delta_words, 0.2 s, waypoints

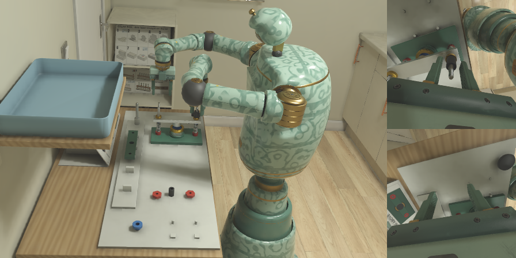R -89 822 1752, 0 100 0, 100 0 5, 64. L 70 822 1585, 0 100 0, 89 0 -46, 35. Base. Camera 964, 3 50 87, 100 -7 0

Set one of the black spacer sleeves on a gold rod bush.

R right 0 L left 1 down 1 ccw 1 open 1 B500500500
